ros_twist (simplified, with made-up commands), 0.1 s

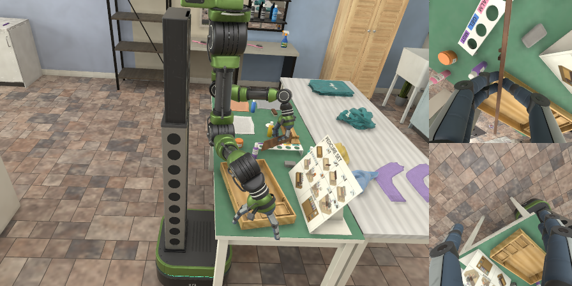R 208 -620 1075, 0 0 -100, -88 47 0, 126, tips 0 -75 146, 12 74 147, -12 74 147. L 424 64 1001, -19 6 -98, 61 -77 -16, 0, tips 0 9 144, 12 -8 146, -12 -8 146. Base. Camera 10 -1308 1866, 4 83 -56, 100 -1 7

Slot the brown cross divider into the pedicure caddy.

right_twist: {linear: {x: 0.000, y: 0.000, z: 0.000}, angular: {x: 0.00, y: 0.00, z: 0.00}}
right_gripper: {position: 0.126}
right_thumb: {thumb_x: 0.000, thumb_y: 0.000, thumb_z: 0.000}
right_index: {index_x: 0.000, index_y: 0.000, index_z: 0.000}
right_middle: {middle_x: 0.000, middle_y: 0.000, middle_z: 0.000}
left_twist: {linear: {x: -0.037, y: -0.198, z: -0.025}, angular: {x: 0.00, y: 0.04, z: -0.23}}
left_gripper: {position: 0.000}
left_thumb: {thumb_x: 0.000, thumb_y: 0.000, thumb_z: 0.000}
left_index: {index_x: 0.000, index_y: 0.000, index_z: 0.000}
left_middle: {middle_x: 0.000, middle_y: 0.000, middle_z: 0.000}
cmd_vel: {linear: {x: 0.000, y: 0.000}, angular: {z: 0.00}}
